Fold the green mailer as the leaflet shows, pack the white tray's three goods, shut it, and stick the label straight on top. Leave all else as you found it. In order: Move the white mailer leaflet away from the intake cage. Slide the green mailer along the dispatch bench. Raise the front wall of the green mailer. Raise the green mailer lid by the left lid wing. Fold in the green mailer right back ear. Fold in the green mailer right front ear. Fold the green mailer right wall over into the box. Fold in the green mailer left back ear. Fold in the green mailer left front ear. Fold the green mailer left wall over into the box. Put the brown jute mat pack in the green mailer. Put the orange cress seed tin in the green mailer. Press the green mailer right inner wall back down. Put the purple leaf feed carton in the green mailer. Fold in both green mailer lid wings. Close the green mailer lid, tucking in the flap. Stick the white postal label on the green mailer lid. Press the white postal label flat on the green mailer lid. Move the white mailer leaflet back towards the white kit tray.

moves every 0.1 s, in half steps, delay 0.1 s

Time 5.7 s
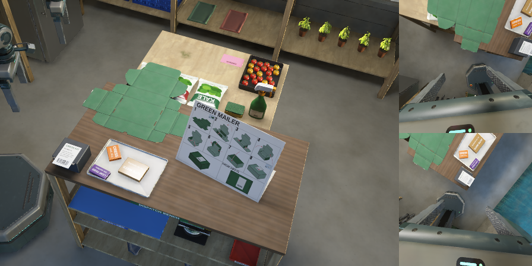C551 R359772492500600500511500401128e319719419 L368792608500600500511500401128e313738672

B497424534
B496425534
B496426534
B497427533
B498428532
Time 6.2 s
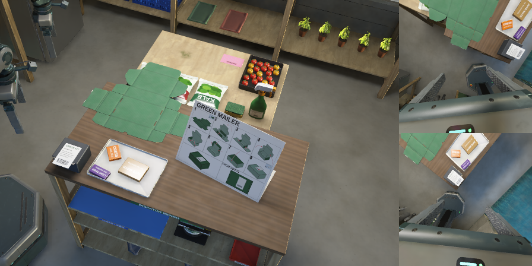C551 R366771469500600500524500403128e337719391 L361791586500600500524500403128e300739641

B498431531
R500500496 B497434530
B497438528
B497442526
B497446525
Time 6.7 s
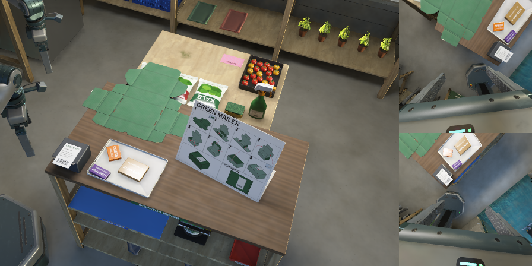C551 R378772448500600500534500406128e356719368 L360792563500600500534500406128e292738613

B497451523
B497456520
B498461517
B498466515
B498472512
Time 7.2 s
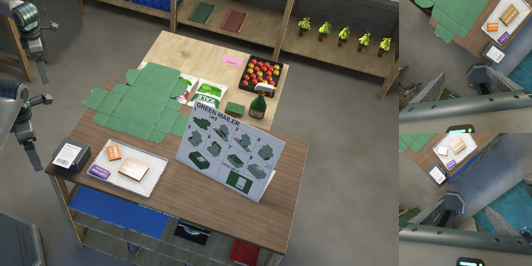C551 R386772436500600500541500409128e369719354 L360792549500600500540500409128e289738594

B498479510
B499485507
B500492504
B500496501
B501497502
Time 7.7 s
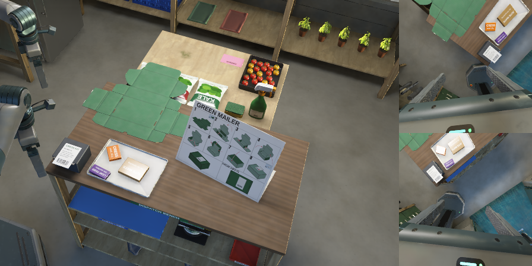C551 R389772432500600500543500409128e374719350 L360792545500600500542500409128e288738588

B503493504
B505487506
B507482508
B509477511
B511473513
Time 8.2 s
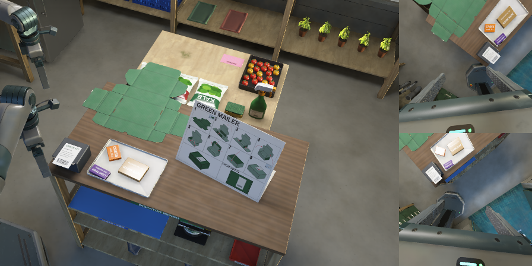C551 R394772431500600500545500411128e381719348 L362792543500600500545500411128e290738583

B512469516
B514465518
B517460519
B518456520
B519453523
